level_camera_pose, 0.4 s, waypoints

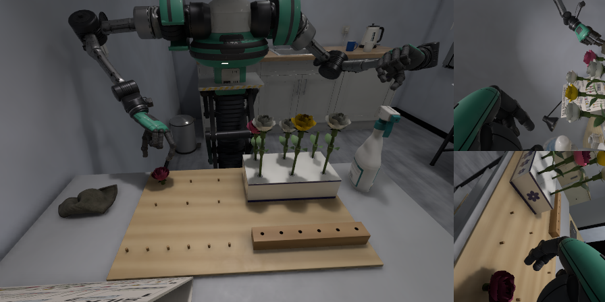R -234 372 562, -10 91 -41, 98 0 -22, 68, tips 15 5 124, 24 88 125, 7 89 125, -10 41 66, -22 39 60. L 433 163 577, -45 45 -77, 83 53 -17, 10, tips 15 -29 124, 15 -65 125, 6 -43 74, -10 -40 66, -22 -39 59. Base. Camera 1272, -1 54 84, 100 3 0
R442593391490591459598500478068t500500500i500500500m500500500r500500500l500500500 L608541394455545423583553483010t500500500i500500500m500500500r500500500l500500500 B500500500

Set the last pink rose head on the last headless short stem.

R442602388490591459598500478059t500506500i499493500m500495500 L608541394456546423584552483010l501500499
